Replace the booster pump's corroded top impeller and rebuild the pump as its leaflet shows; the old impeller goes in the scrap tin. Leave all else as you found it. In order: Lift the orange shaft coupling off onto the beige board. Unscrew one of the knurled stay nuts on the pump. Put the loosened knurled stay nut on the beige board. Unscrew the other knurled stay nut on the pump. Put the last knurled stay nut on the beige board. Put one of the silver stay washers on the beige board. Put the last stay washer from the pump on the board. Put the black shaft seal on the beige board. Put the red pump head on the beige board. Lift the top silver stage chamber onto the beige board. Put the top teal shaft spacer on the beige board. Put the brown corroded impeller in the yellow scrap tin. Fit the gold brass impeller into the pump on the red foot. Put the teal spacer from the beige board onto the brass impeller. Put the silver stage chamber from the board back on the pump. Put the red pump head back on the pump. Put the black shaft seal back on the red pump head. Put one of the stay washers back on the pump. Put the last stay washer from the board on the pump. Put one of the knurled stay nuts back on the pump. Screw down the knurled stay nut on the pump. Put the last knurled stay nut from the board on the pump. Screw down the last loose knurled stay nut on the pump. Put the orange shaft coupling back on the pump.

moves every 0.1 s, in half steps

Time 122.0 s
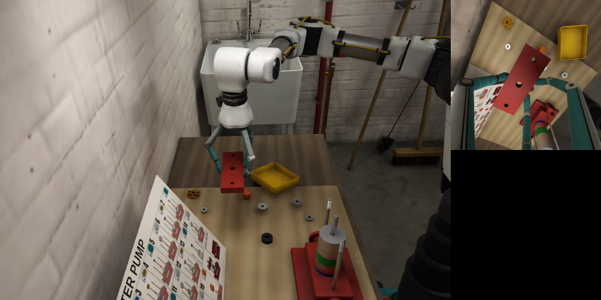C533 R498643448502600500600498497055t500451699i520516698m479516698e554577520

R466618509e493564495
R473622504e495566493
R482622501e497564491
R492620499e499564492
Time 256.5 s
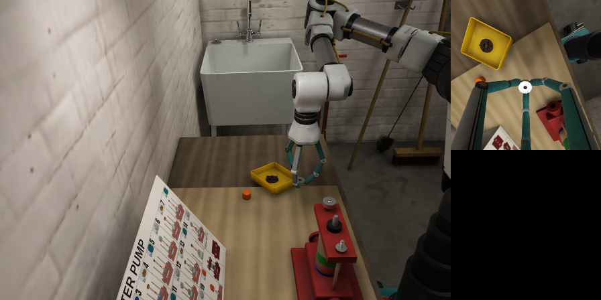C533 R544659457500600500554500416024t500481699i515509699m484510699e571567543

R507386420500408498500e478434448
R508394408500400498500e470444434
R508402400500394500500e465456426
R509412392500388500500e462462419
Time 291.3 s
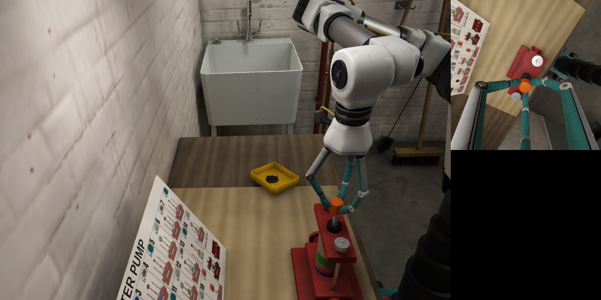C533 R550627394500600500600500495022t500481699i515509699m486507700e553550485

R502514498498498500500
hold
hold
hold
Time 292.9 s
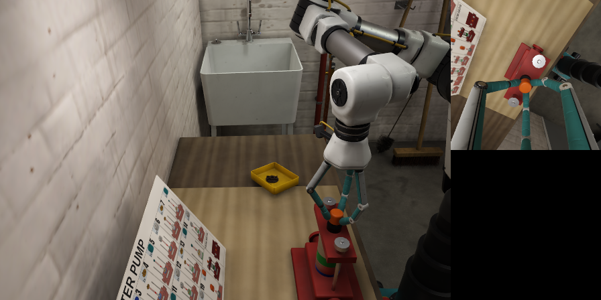C533 R550634394500600499600500496020t500482698i514509699m487508699e551554485

Rm526484488
R502522498
hold
hold
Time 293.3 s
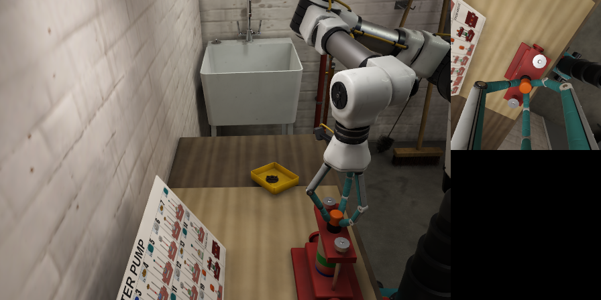C533 R550635393500600499600500496020t500482698i513509698m488508698e551554485

hold
R502512498
R502504498
R502496498
R502490498
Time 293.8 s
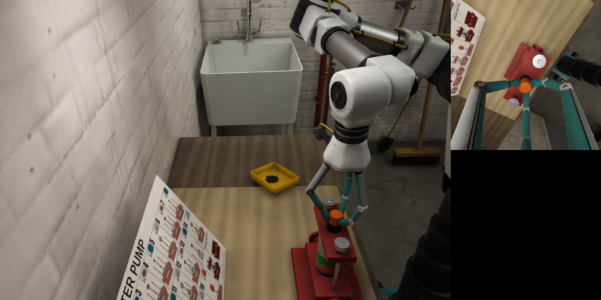C533 R550635393500600499600500496020t500481698i513509698m488508698e551554485

hold
R502492498
hold
hold
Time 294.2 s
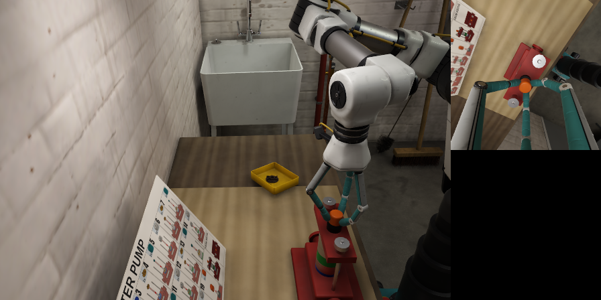C533 R550635393501600500600499496020t500481698i513509699m488508699e551554485

R502498498
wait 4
R502498498
hold
hold
R502496498t500514496i482488492m519489492
R502492498t500504499i495497498m506497498
Rt500499500i501500500m499500500
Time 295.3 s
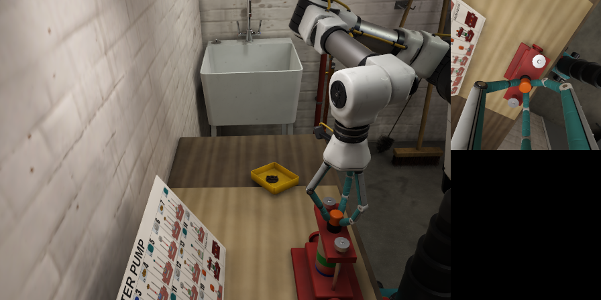C533 R550635394500600499600499496022t500480698i513510699m487508699e551554485

R502490498t500499500i501501500m499501500
R502478498t500499500i501501500m499501500
R502464498t500498500i502501500m499501500
R505452497t500494500i508503500m493503500
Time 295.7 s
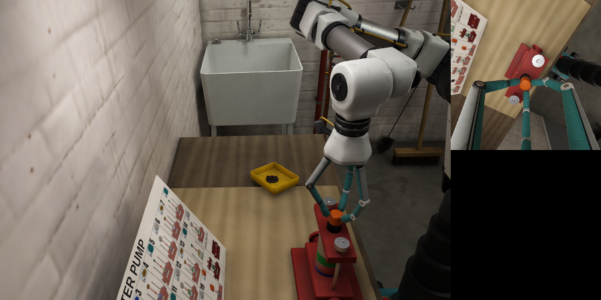C533 R550630394500600499600500496027t500478698i516511699m484510699e551553485

R509442497t500487501i513506500m486507500
R517428497t500483501i516508500m483509500e516462499
R527410498t500485501i513507500m487508500
R533398497t500493500
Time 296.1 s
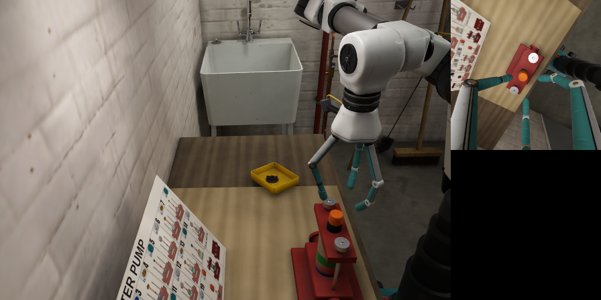C533 R553617394500600499600500496067t500458700i533520699m466520699e554546486

R535396497502500500500t500499500m497502500
R529412496
R521436495i501500500m499500500e517468495
R513464496e511480498
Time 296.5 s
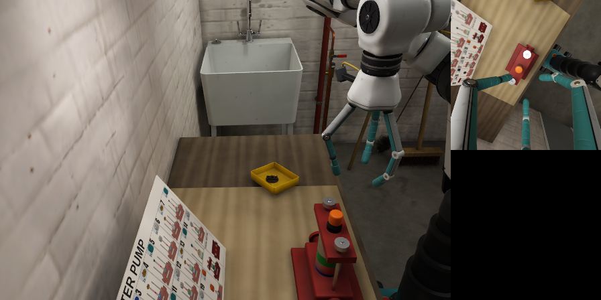C533 R557604393500600500600500496069t500459699i535521699m465521699e558539485

hold
hold
hold
hold
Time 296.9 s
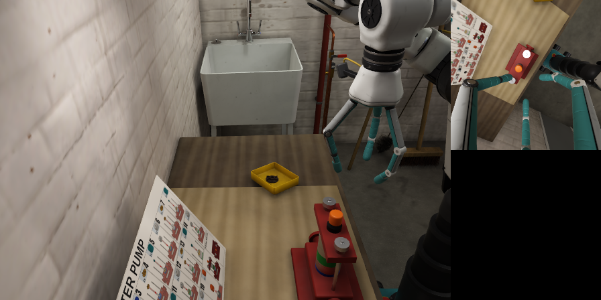C533 R558602393500600500600500496070t500459699i535521699m464521699e559537484

hold
hold
hold
hold
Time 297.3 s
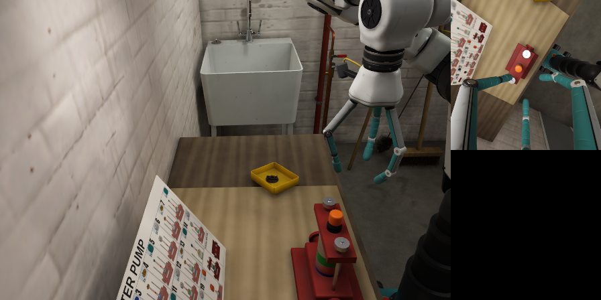C533 R558602393500600500600500496070t500459699i535521699m464521699e559537484

done
